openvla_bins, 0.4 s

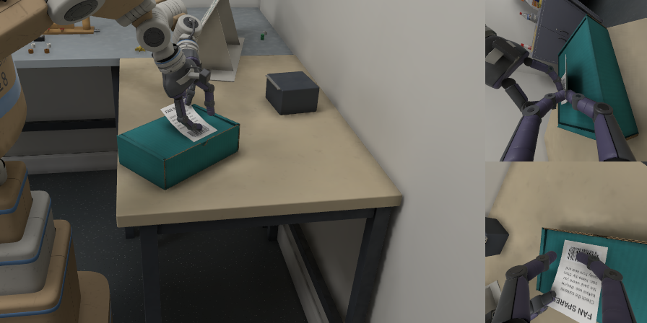R -86 -98 1187, 38 67 64, -54 72 -44, 31, tips 0 -23 146, 0 24 147. L -129 -138 1231, 6 82 -57, -43 53 73, 0, tips 0 5 145, 0 -5 146. Base. Camera 636, 5 -85 -52

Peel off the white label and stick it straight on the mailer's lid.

127 136 131 128 128 128 62 128 128 128 128 128 128 128 128 128 128 128 128 0 128 128 128 128 128 128 128 128 128
